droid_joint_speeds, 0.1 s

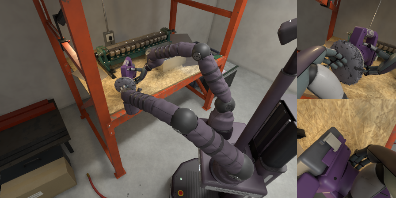R joints -15 29 -48 86 59 37 98, 724 -422 189, 96 26 -8, -7 -6 -100, 83, tips 13 -6 142, 20 91 141, 4 94 140, -12 97 136, -27 91 121. L joints -19 48 10 75 61 26 -38, 637 -243 184, -23 -81 -55, -91 37 -18, 114, tips 15 25 137, 22 -110 140, 4 -109 140, -13 -110 136, -28 -111 118. Torso joints 528. Camera 392 591 922, 13 -72 -68, -99 -17 -1

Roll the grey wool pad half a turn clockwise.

[0.00, 0.00, 0.00, 0.00, 0.00, 0.00, 0.00, 0.40, 0.000, 0.000, 0.000, 0.000, 0.000, 0.000, 0.000, 0.000, 0.000, 0.000, 0.000, 0.000, 0.000, 0.000, 0.000, -0.06, 0.07, -0.10, -0.23, -0.13, 0.12, 0.21, 0.00, 0.000, 0.000, 0.000, 0.000, 0.000, 0.000, 0.000, 0.000, 0.000, 0.000, 0.000, 0.000, 0.000, 0.000, 0.000, 0.000]
